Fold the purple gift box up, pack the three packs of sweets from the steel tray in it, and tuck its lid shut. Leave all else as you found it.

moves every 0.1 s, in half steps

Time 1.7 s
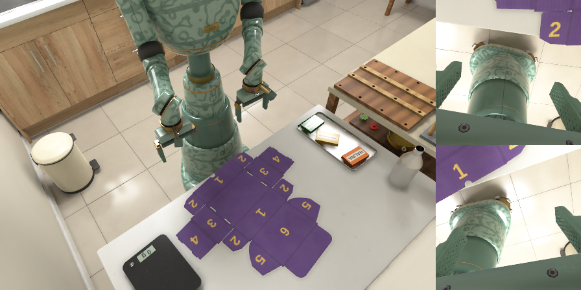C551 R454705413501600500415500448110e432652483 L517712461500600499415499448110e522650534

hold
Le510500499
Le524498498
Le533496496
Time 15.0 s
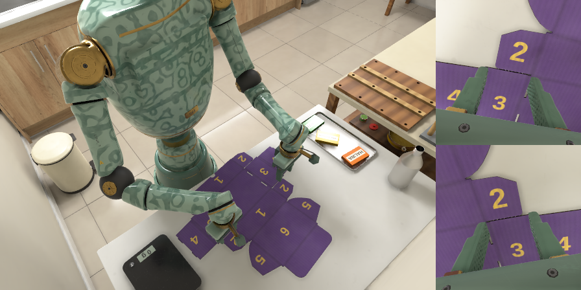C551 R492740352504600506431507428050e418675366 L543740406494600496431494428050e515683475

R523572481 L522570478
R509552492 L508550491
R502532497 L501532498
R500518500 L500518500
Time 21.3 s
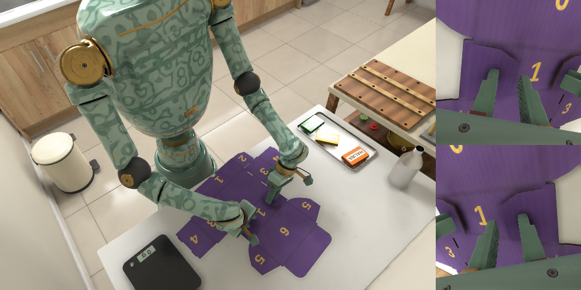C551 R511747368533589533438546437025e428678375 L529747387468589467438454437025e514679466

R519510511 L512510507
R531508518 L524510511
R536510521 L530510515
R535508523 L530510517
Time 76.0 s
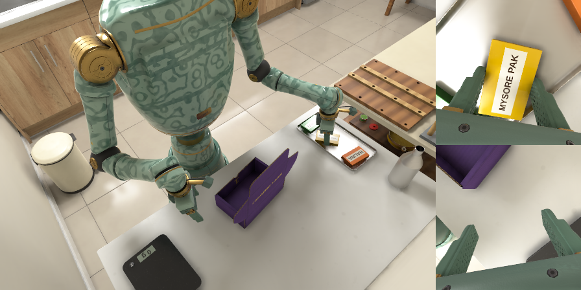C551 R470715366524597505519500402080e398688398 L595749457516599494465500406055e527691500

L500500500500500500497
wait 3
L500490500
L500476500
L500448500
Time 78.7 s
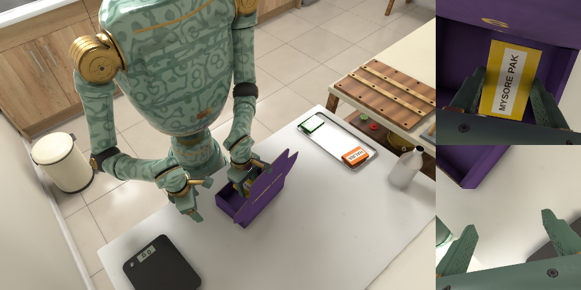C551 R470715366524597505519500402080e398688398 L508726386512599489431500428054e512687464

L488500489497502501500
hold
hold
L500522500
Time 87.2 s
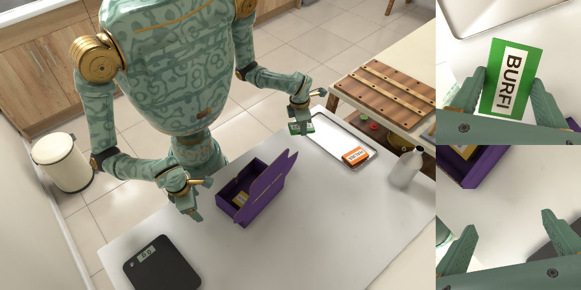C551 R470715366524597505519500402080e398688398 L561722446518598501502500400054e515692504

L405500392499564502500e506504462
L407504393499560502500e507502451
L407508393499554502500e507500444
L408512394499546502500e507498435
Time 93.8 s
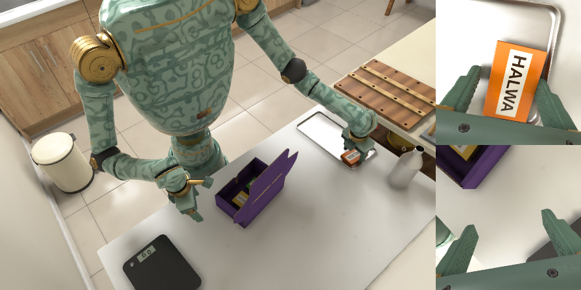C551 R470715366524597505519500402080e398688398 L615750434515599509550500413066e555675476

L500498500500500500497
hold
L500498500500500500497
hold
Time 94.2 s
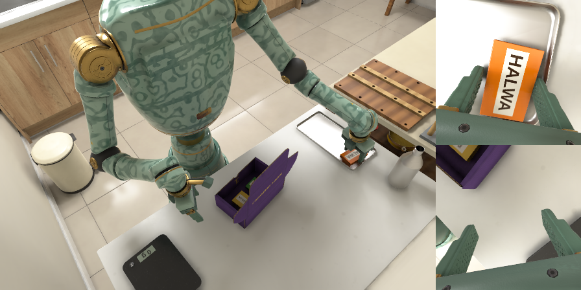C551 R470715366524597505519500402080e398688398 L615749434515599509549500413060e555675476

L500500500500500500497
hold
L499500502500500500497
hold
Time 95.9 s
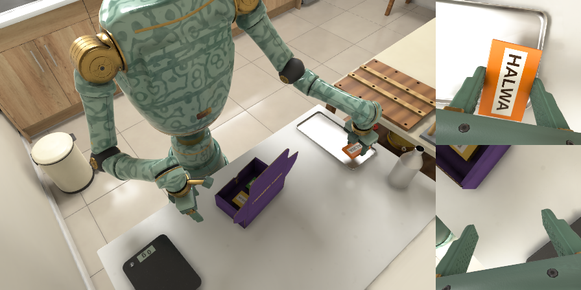C551 R470715366524597505519500402080e398688398 L615737434515599508549500413054e554677478

L466398499500514500500
L430422497502526501500
L397456494502538501500
L378480495502546501500
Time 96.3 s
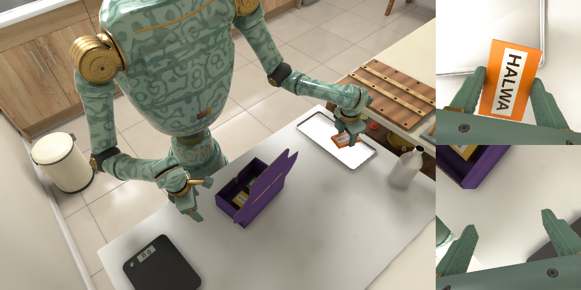C551 R470715366524597505519500402080e398688398 L598723434517598505529499404054e544684483

L374492495502548501500e427536539
L371498495502548501500e432528542
L371500495501548503500e433522540
L371500493501548503500e438518536
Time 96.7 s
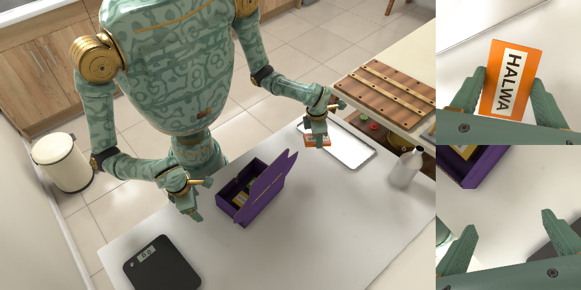C551 R470715366524597505519500402080e398688398 L572722433518598499494500400054e529690492

L370500490501550503500e443514534
L374500479501548503500e451510521
L378502463501544503500e462506501
L390508439502538501500
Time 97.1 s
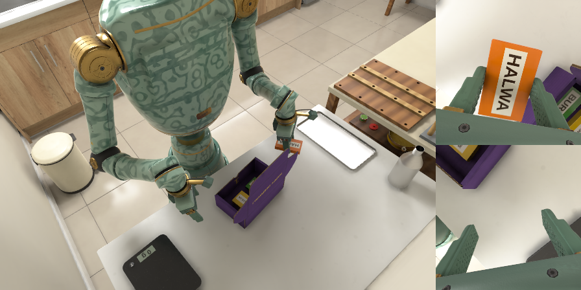C551 R470715366524597505519500402080e398688398 L549722428517598494465500406054e520692497

L399510419500536500500
L408510408499532502500
L416512406499528502500e494494430
L417512404499528502500e500488424
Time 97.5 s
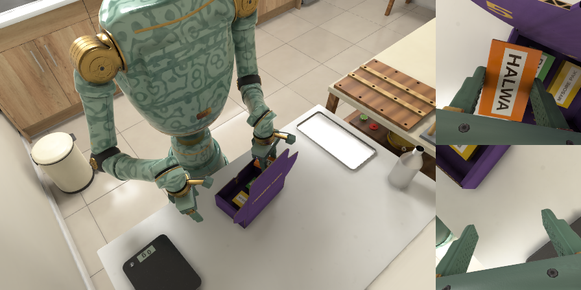C551 R470715366524597505519500402080e398688398 L527725407515598490442501418054e516692484

L421510409499526502500e498484423
L434508423499522502500e497484434
L451506444499516502500e497488452
L473502471
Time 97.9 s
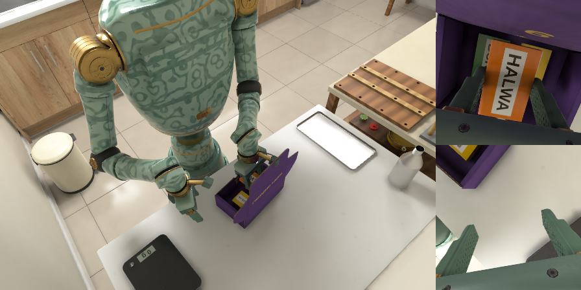C551 R470715366524597505519500402080e398688398 L515726393513599489432501427054e515689470

L492500491499504502500
hold
hold
L499518502
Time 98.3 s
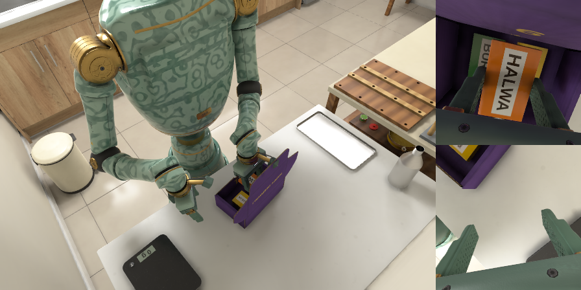C551 R470715366524597505519500402080e398688398 L514727392512599488430500428054e515689469

L499538502
L501554503
L502558504
L501556503
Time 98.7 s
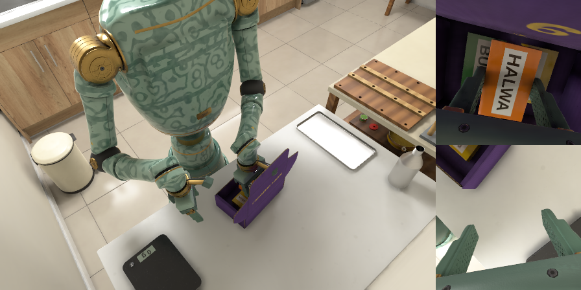C551 R470715366524597505519500402080e398688398 L514738393512599488430500428054e519689470

L501546503
L501532503
L499520502
L500510500
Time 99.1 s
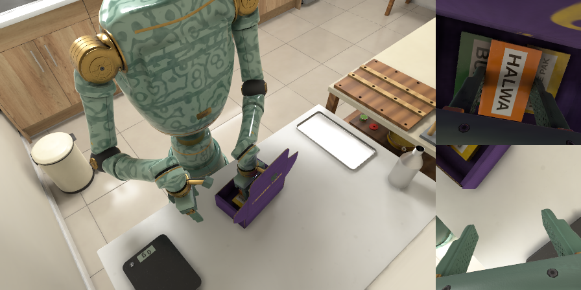C551 R470715366524597505519500402080e398688398 L514745393512599488430500428054e520689471

L500504500500500500512
hold
L500500500
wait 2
R510486503506504501491 L500464500e502500501
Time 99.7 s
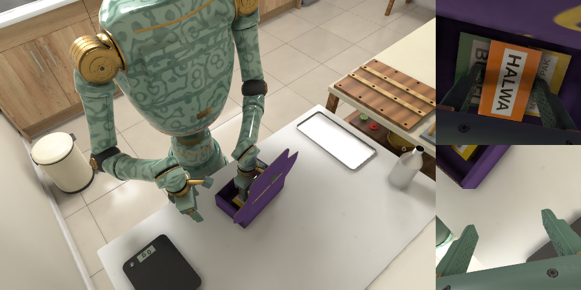C551 R470715366524597505519500402080e398688398 L514746393512599488430500428066e520689471

R519474506511508501477 L499426502e494500503
R527462509515510502500e516478440 L502398504500502500500
R532456509519510504489e512466419 L506388513499508502493
R535456504520506502500 L524396539496526507500
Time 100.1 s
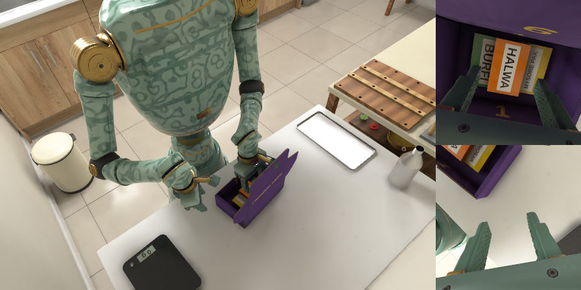C551 R475708368523596513512511401046e401684387 L515726394511599487428499430066e517689471

R539458497517498498495 L544416569492544509485
R542464487511484493500 L555434589491554511500e539510577
R542472478506472485500 L559444594492560514493e578496586
R538482469504466481500e538490482 L561448595492562514500e632472596
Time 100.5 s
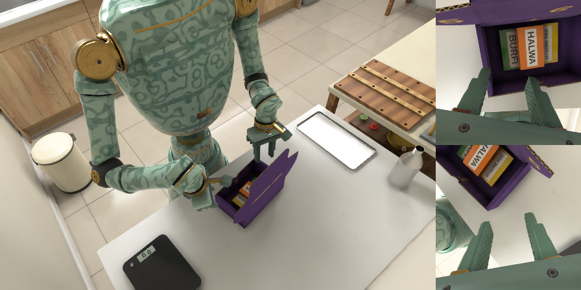C551 R484700365525594524523519404041e409679378 L525711411496598479408488462044e526691487

R534488464499462481500e537492487 L561450590490564513496e643452600
R533490463498460480500e537492487 L570452563482574511500e601454576
R532492465498462480500e532484484 L578456524474584506500e551470536
R530492464496462479500e533482482 L584468479466590499500e521488487
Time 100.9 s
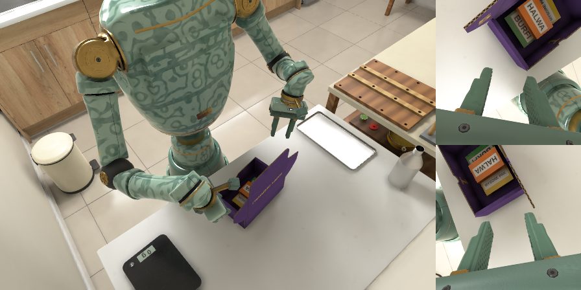C551 R491698358530590532551514415041e416676374 L540701423477593473403481516040e547683502

R530492464495462481500e539484488 L583476448462586494500e509498448
R527494469497468485500e539488492 L569484445465572494500e506500437
R519494479498476487500 L551488460473554494500e507496447
R509496489 L525494480486530497500
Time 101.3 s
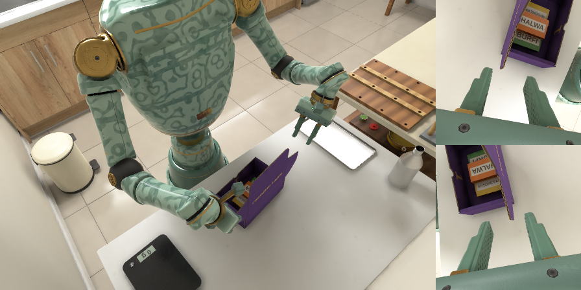C551 R497697351532587538571505430041e424673372 L555697413464587467425494566040e549682491

L507496492
R499498502498500499500 L500498500498500499500
hold
hold
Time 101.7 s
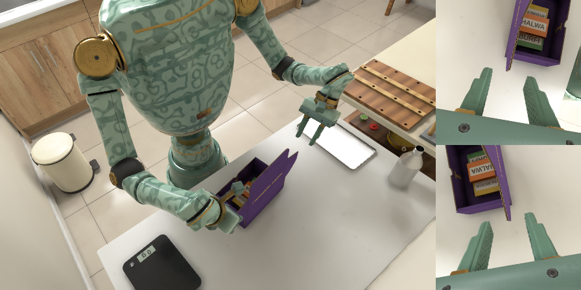C551 R497696351533587538572503431041e425673372 L556696413463586466428496570040e549682490

R503520506 L485522489
R507542516500500500493 L473544478500500500494
R513558521 L469556473
R518560524500502500493 L473558475501500498486e438524471
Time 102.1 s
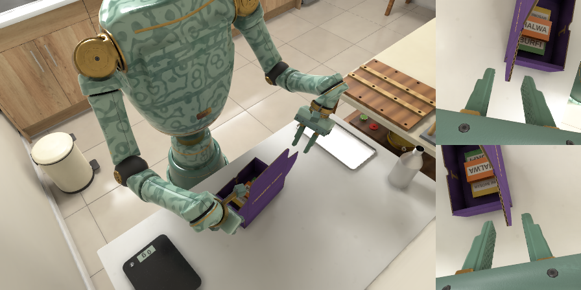C551 R498704353533586538572503431034e427677377 L552704409462586466428496570034e541685486

R518550524 L478550483e445518475
R515536518500500500494 L484536488500500500494
R508520509 L491520492
R504508505500500500480 L496508495500500500480
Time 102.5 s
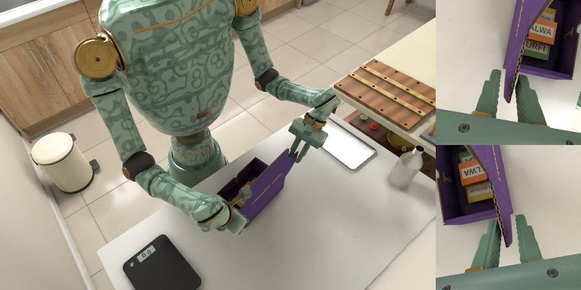C551 R502712357533586538572504430020e430679382 L548713406462586466428496570020e533688482

L498502499
hold
Le526494519
L500500500e557484537
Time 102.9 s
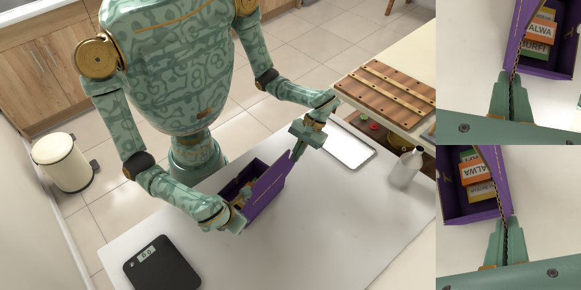C551 R502713357533586538572504430002e430679382 L548713405462586466429496570002e535688484

Le572476543
Le572468539
R499500502 Le571462534
L500500500501500498500e566458529
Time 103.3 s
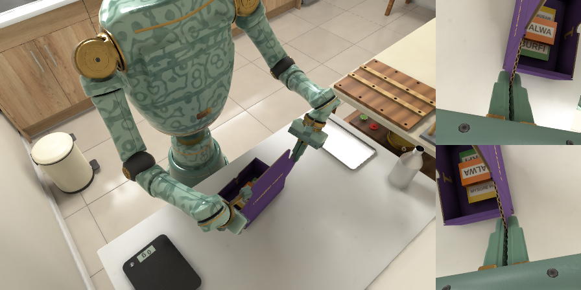C551 R502713357533586538572504430002e429680382 L548713405462586466429496570002e550681492

Le563456522
Re493496492 Le545466514
R502498501e478490474
Re467482461
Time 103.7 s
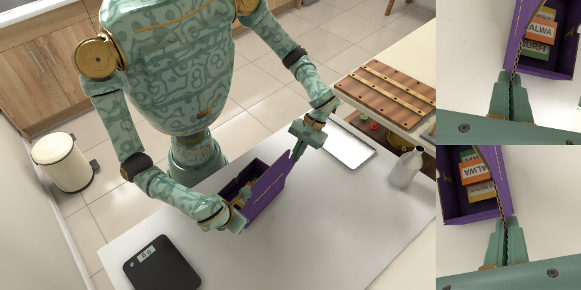C551 R502713357533586538572504430002e427679380 L548713405462586466429496570002e559675495

Re465476457
Re469472457
R498498503499510502500e466482471 L496500502501488498500
R493498508499528502500 L492500507501470498500
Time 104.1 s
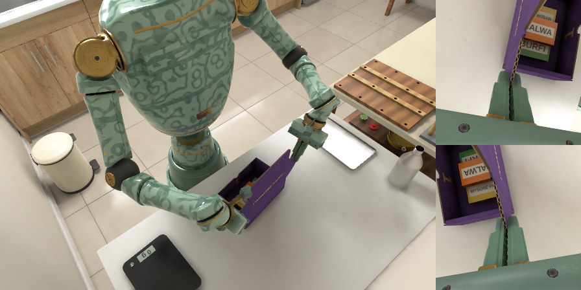C551 R502713357534586537570504428002e420674372 L548713405464586465426496568002e559675496

R489498515497550501500 L485500510501450498500
R487498523496570502500 L477500512502432497500
R490498526498584503500e450536552 L471500511504416498500e447532532
R493498528498592503500e466538563 L468500507504408498500e426544513
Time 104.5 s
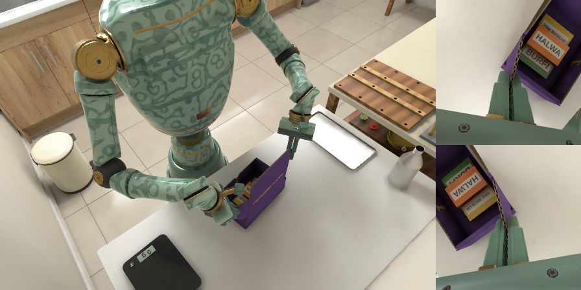C551 R499712361546587516529503404002e408680379 L544712408485587453404497526002e552679505

R498498531497594505500e490540570 L468502500504408498500e410552488
R503500532498594503500e514540580 L468502496504408498500e391554465
R506500529498590503500e540538587 L469502489504408498500
R511500525500586504500 L473502487504414498500
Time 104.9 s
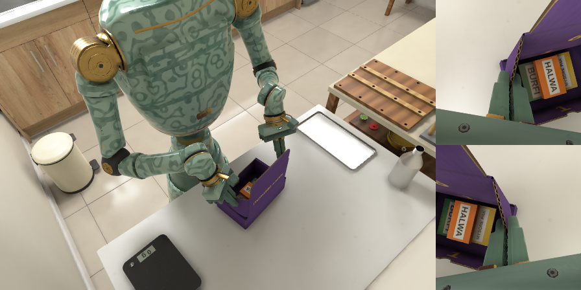C551 R500712368545588482461501408002e409689397 L538712407519588456409499458002e529690499

R514500520500580504500 L477502484503422499500
R515500518500572504500 L482502483503428499500
R508500509501544503500 L490502490501456498500
R497500501502500501500 L500502500500500500500
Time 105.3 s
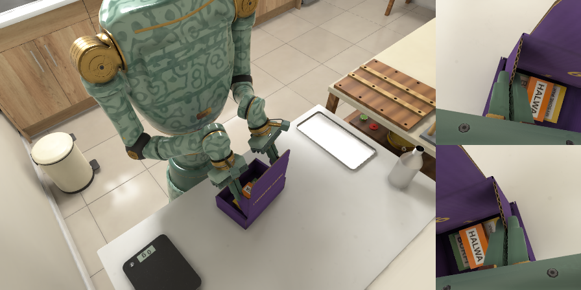C551 R503712371530588463422500438002e422692412 L534712404537588472440500420002e508693486

R490500490502460501500 L510502510499540502500e562500540
R486500480503430499500 L519504515499570502500e612492566
R486500476503418499500 L523504516499584502500e632478571
R488500477503420499500 L525504512499580502500
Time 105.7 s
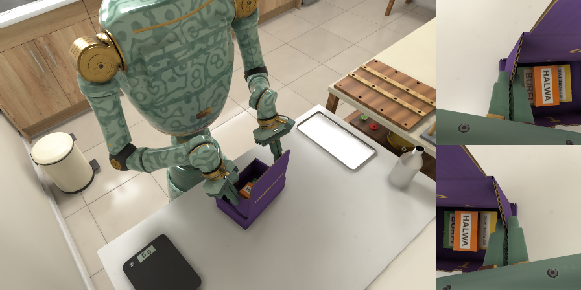C551 R500712368543588480457501410002e410689397 L537712407520588457411498454002e527691498

R494500483503440499524 L520502509499560502524
R498500492500470500500 L511504504500530500500
R495492497499492502521 L506494506501510498512
R487480502 L499478513
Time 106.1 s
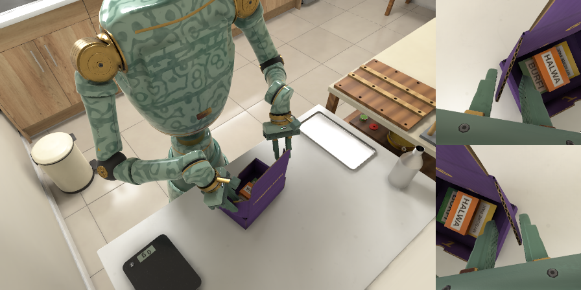C551 R499712365547588494485502401028e406685388 L540712408507588453402498482028e540686503

R479466497503490490500 L502466520492510502500
R473458491509468475500 L508458526476532509500
R477464487514450464500e441478478 L512464523463550513500
R488484484515442458500e461484487 L515482513457558515500
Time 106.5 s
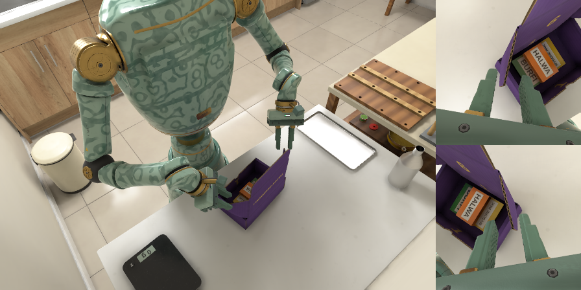C551 R495705364557582506500507400028e397682384 L540705412495582443400493497028e547679515

R495502481516442456503e488490489 L519500506454560515500e555436566
R497508477516444456500e514494483 L523506504454558515500e546448536
R494506478516442456500e538492473 L529506505456554516500e510492503
R498506480514444455500 L528506504457552515500e474536465
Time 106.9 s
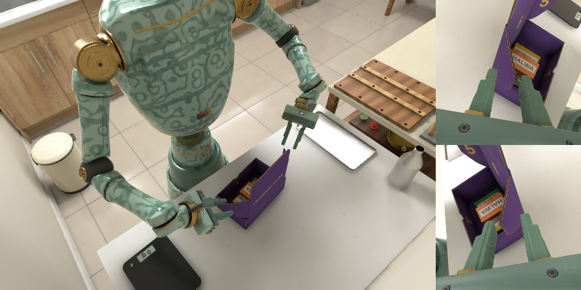C551 R493705360569559542544512411031e399680381 L544705414460559430410489542028e555671523

R517518478513454461500 L523518483461546512500e476548429
R540532474509468473500 L524528458470534508500e496536406
R535526483505482487500 L518522464484520504500
R514510496 L505510487
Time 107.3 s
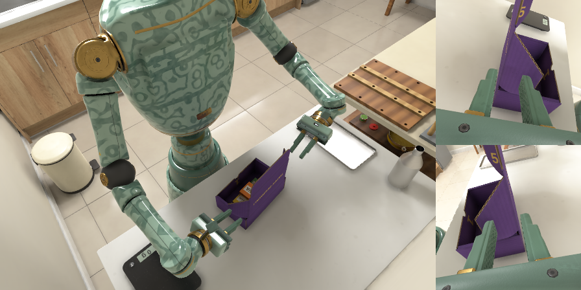C551 R499710354564537567572504430031e418675373 L550710408434537434428496570028e552678508

hold
hold
hold
L503500499
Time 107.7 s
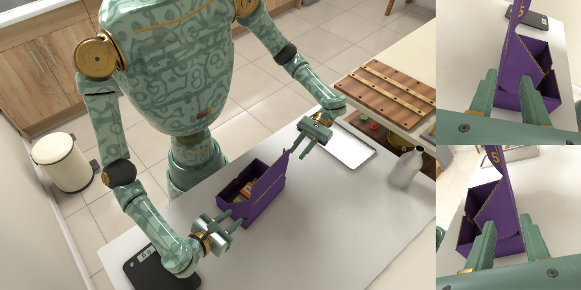C551 R499710355564537567572504430031e418675373 L550710408434537435429497570028e552678508

R501500498 L502500501
L502500501
R500500500
hold
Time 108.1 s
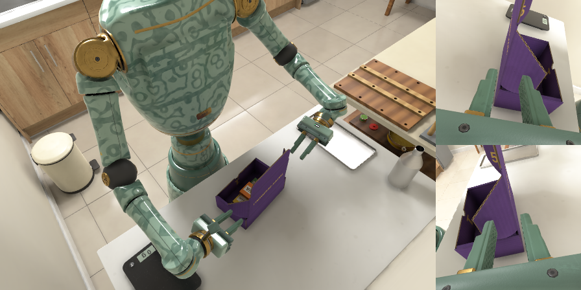C551 R499710355564537567571504430031e419675373 L550711408434537435428497570028e552678507

hold
hold
R515500511502498504500 L490498490502498504500
R529500519504496505500 L481498477506498506504
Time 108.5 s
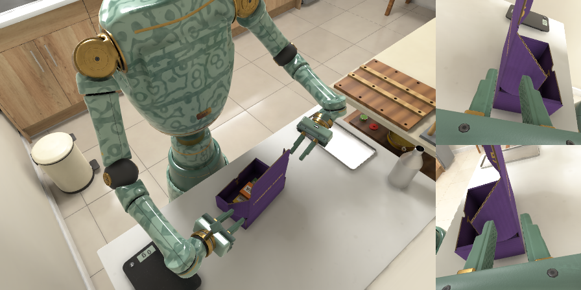C551 R501710356562538568572506431031e420675373 L549710407434537434428494569029e552679507

R528498520 L477500475504498505500
R516498521502500501506 L478498483502498501504
R509498524 L476498489
R511498525500500500513 L476498489500500500507
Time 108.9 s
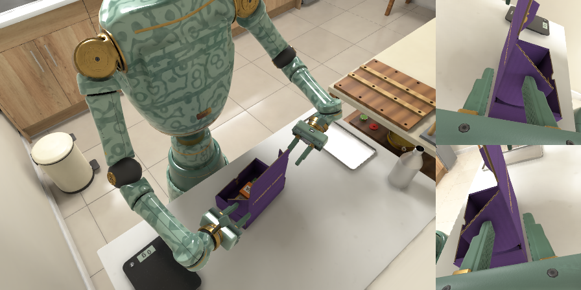C551 R504710360562537569572507431037e422676374 L545710403434538435427493568036e551680505

R512498523 L477500487
R513498521500500500505 L478498485498500499505
R514498520 L481498485
R518500517500500500489 L485498482500500500489
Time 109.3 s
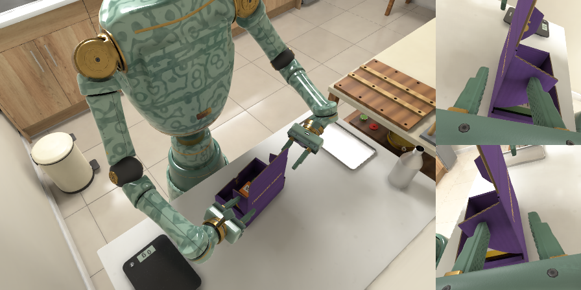C551 R507710365562538569573507432049e422678377 L540710400434538435428493569048e549681503

R522500517 L487500479
R524500514500500500484 L488502477500500500485
R521500507 L491502479
R518500505501502498490 L495500481500500500492
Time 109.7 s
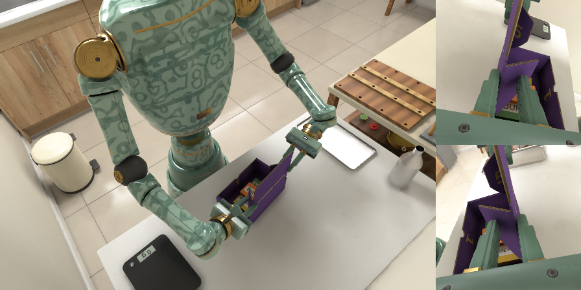C551 R512710367561538569573507432014e425678378 L538711396434538435428493569015e549682499

R512500502 L498500487
R506500501500500500493 L500500493500498500485
R503500502500500500493
R504500505500500500500 L498500496
hold
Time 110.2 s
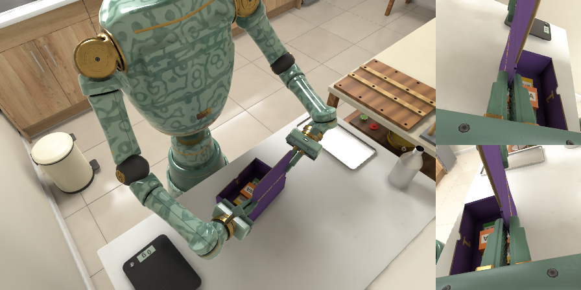C551 R513710367562537569572507431005e426677378 L538711395434538435428493569005e549682498

hold
R497500510492500493490 L492500502492498493500
R491500516484500484500 L486500508486498485500
R483502522475502474500 L477502517476498477500
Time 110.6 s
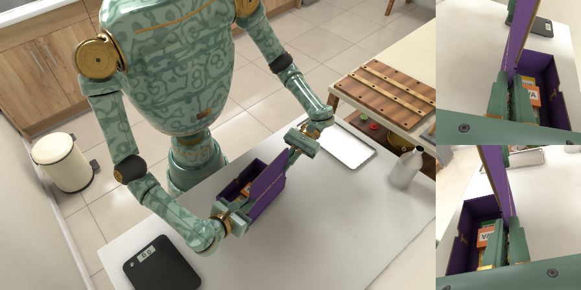C551 R511710368564538567573496432005e424679379 L537711396436538433428504570005e547683500

R477504528469504466500 L472504521468498468500
R473508531465502461500 L468508523464498463500
R473512531463502460500 L467512525462498462500
R476518530464502459500 L468518523461498464500e414520541
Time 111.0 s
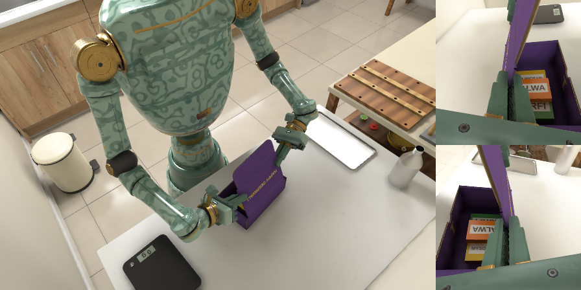C551 R506712373573536558569464437004e413687391 L532712401445536424434536565005e536686510

R477520528464502459500 L469520522461498464500e409518533
R479522525466502462500 L470522520463498465500
R483522522472502465500 L475522516467498469500
R490518517478502474500 L482518511473500478500
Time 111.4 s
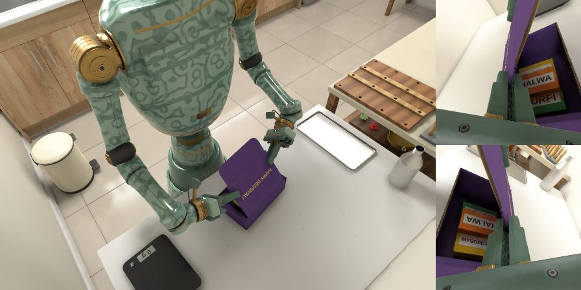C551 R501717378582528549553430452004e408691404 L526717406455528415449570550005e520689516

R495514513486502480500 L487514506483500486500
R502508513493500489500 L490508501490500494500
R508504514499500495518
R506504510
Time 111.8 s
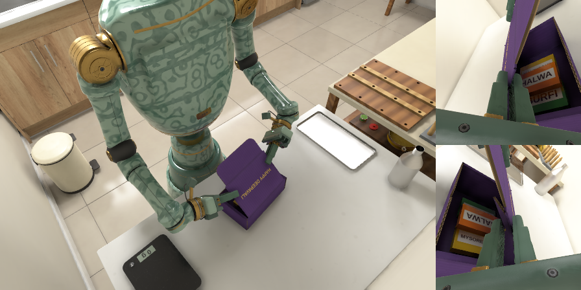C551 R500718380584525548548424456023e408692408 L526718407457525413453576545005e516689517

R500504504503500499527
R489506496
R482504487500500500513 L497500501
R482500483
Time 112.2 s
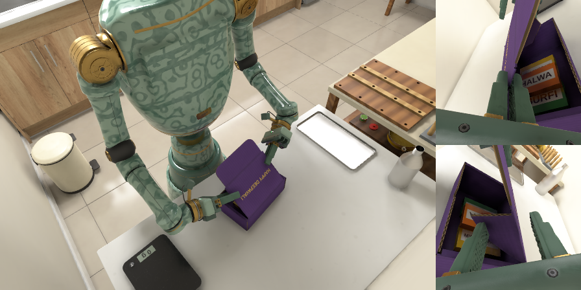C551 R498719378584525548548424455052e407692408 L525718406457525414453576546005e515689516

R480498479502502501508
R465496464501502505500
R454490451502504513508
R460472457508510542500e456484461
